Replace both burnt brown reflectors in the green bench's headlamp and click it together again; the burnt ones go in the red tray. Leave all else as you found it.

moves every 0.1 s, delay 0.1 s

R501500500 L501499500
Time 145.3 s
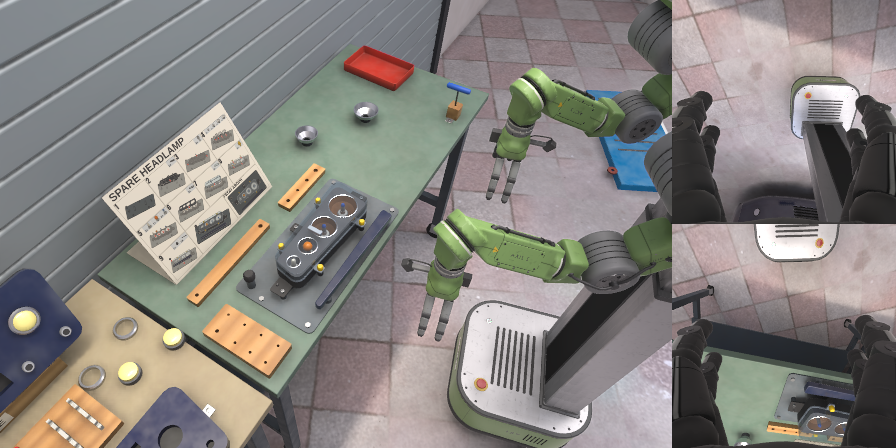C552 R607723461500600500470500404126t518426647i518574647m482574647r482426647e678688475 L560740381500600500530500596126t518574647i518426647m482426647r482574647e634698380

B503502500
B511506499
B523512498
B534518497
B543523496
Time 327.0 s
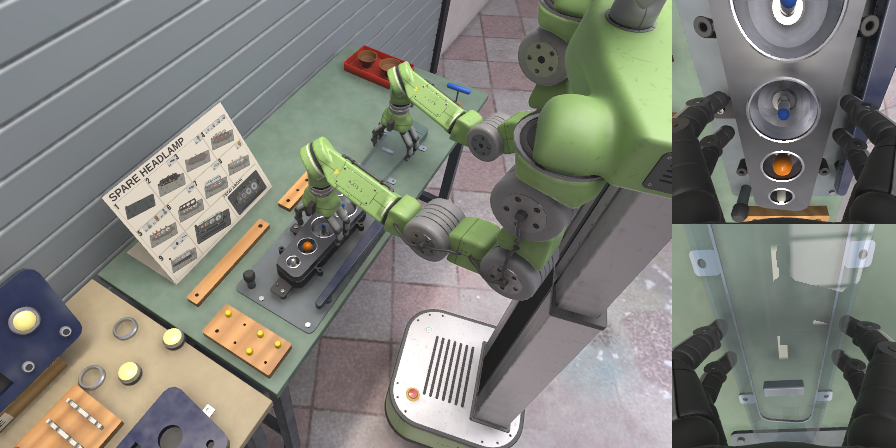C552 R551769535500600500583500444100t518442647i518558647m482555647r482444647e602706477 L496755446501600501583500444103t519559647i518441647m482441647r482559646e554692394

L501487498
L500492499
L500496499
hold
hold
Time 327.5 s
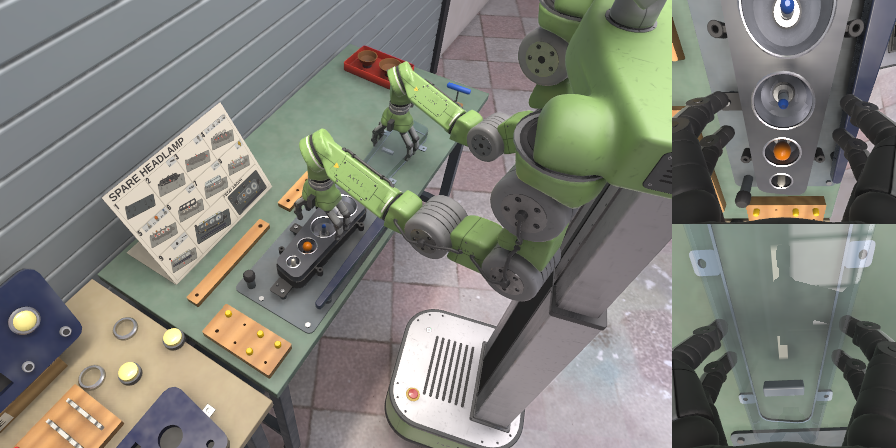C552 R551769535500600500583500444100t518442647i518558647m482555647r482444647e602706477 L496750446501600501583500444103t519559647i518441647m482441647r482559646e554689394

L500494497t500499500i500501500m500502500r500497501
R501497499 L497488492500501500500t500493500i500506500m500507500r500491501
R501490499 L491490481500502500500t500488500i500511500m500512500r500487500
R500480499 L485496469500502500500i500511500m500512500r500488500
R500466499 L481500459500502500500t500493500i500511498m500512495r500489494
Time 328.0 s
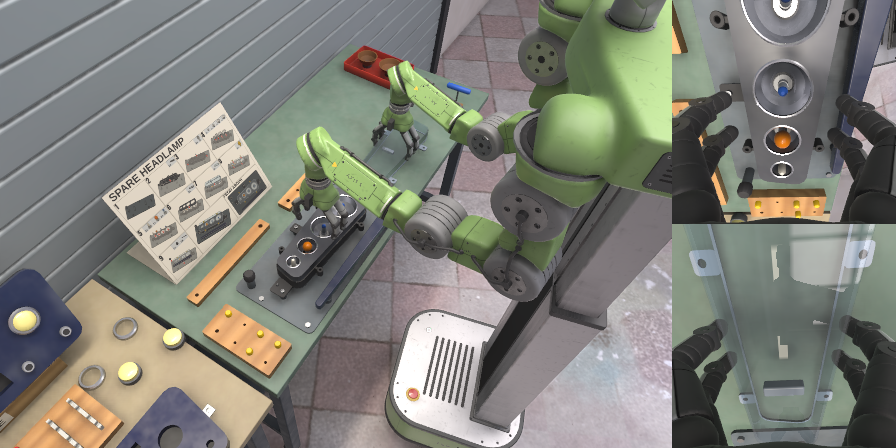C552 R551767535500600500583500444100t518442647i518558647m482555647r482444647e602706477 L494747442501600501582500443091t519553647i518446647m482447647r482551647e553688393

R500455498 L478501454500503500500t500496500i500511493m500512490r500488489
R497448496 L477501452500504500500t500496499i500512488m500513485r500487485
R493451491 L477501452500504501500t500494494i500513486m500511488r500489489
R481465481 L477501453499504501500t500492491i500511490m500511493r500490494
R470481472 L476501454499504501500t500490488i500511495m500509498r500492498
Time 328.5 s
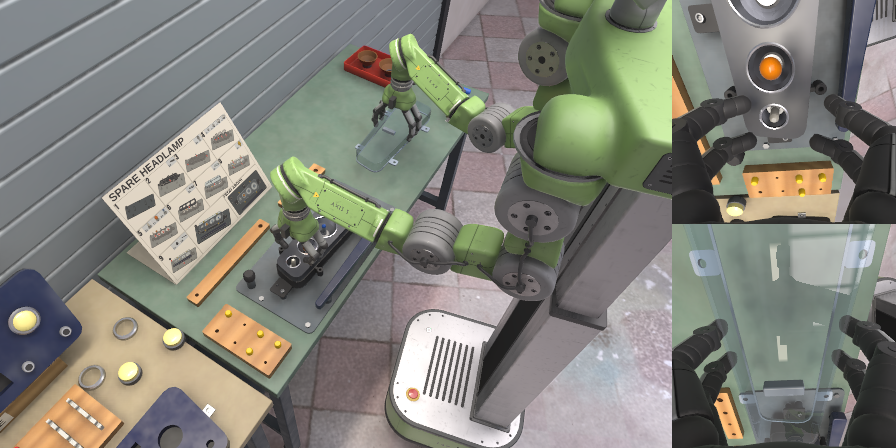C552 R549745534500600500583500444100t518442647i518558647m482555647r482444647e601698478 L482747419501600501578500438061t519543645i518466636m482468633r482531632e551690385

R463492465 L476501454499504500500t500489489m500505500r500495500
R460497462 L476501453500504500500t500491493m500503500r500497500
R460499461 L477501453500504501500t500493497
R462499460 L478501453499504501500t500494499r500499500
R465498458 L478500453499504501500t500504503i500501500m500501500r500499500
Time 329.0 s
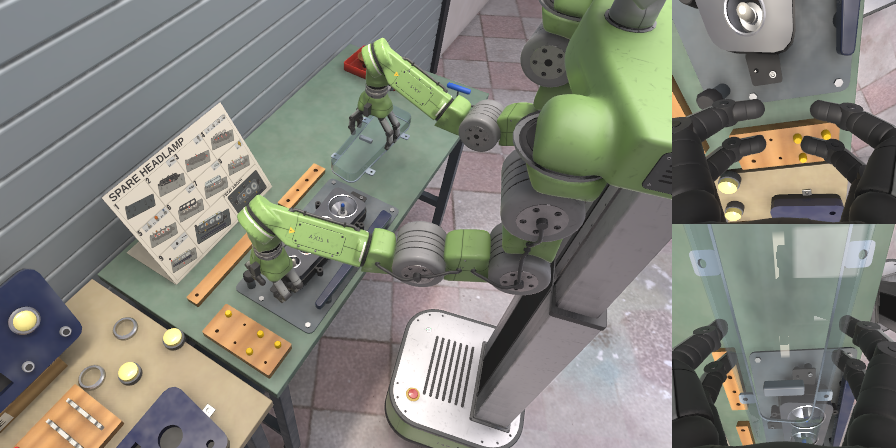C552 R529740516501600500583499444100t518442647i518558647m482555647r482444647e593697476 L468748394501600501573500432036t519528631i518476631m482476631r482524631e544690378

R467499457 L477500454499504501500t500497500
R470499455 L477501454499503501500
R473499452 L478504456500503500500
R477499450 L482514463
R480498449 L488526473499501501500
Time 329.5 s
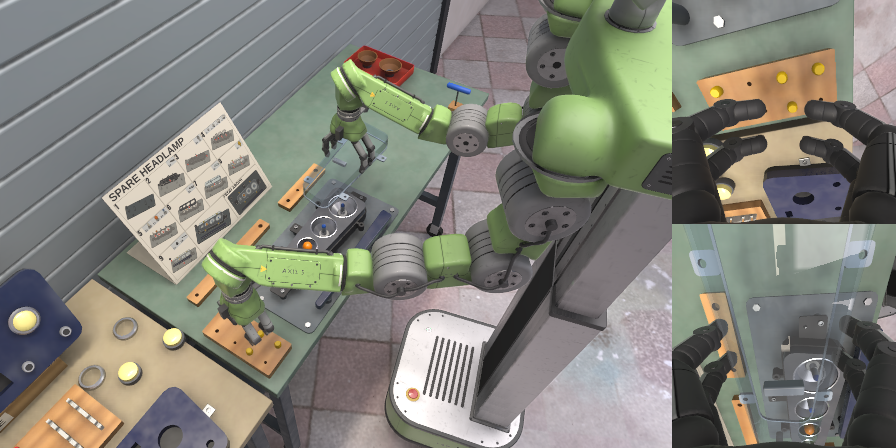C552 R511740492501600500583499444100t518442647i518558647m482555647r482444647e583697472 L455750370501600501568500427031t519524631i518477631m482477630r482523631e532688370

R483498449 L495535486
R486499448 L499536497
R488499448 L502529501
R489499448 L502521502
R490500453 L502515502
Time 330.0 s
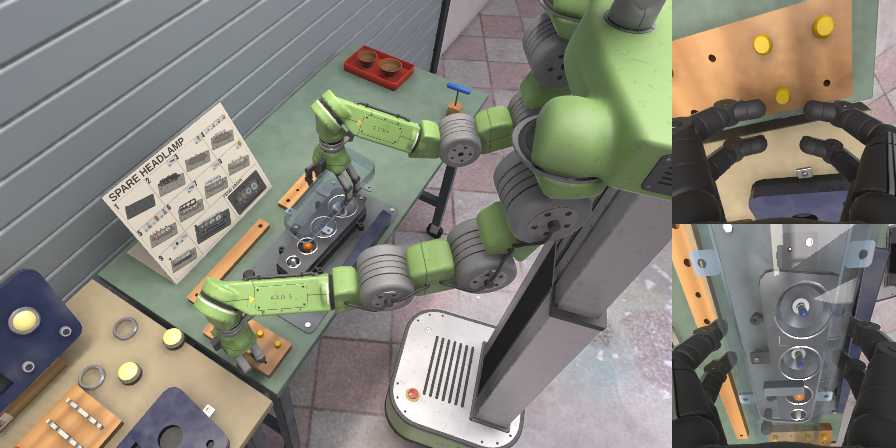C552 R502740464501600501583500444100t518442647i518558647m482555647r482444647e576697464 L451766362501600500568499426030t519523631i518477631m482477630r482523631e528691367

R491503461 L502512502
R495509476 L501506501
R499513491e499503497
R501509499
hold
